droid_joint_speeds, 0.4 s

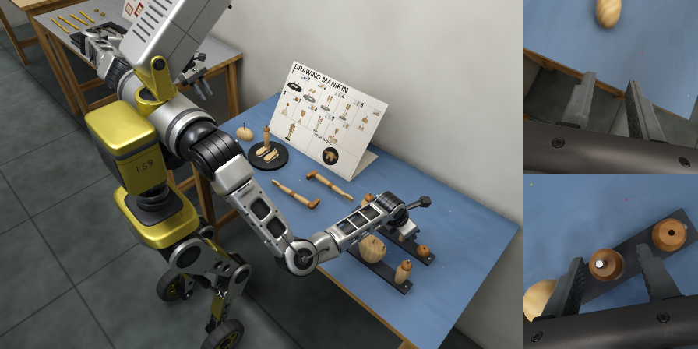R joints 8 46 4 81 -139 62 8, 489 -529 62, 52 -15 -84, -27 -96 0, 52. L joints 47 87 -65 102 -60 58 -76, 383 352 155, 16 -56 -82, -97 -26 -1, 31. Torso joints 416. Base. Camera -257 -738 979, 45 53 -72, 75 -66 -1

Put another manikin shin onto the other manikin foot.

[0.00, 0.00, 0.00, 0.00, 0.00, 0.00, 0.00, 0.86, 0.00, 0.00, 0.00, 0.00, 0.00, 0.00, 0.00, 0.72, 0.000, 0.000, 0.000, 0.000]
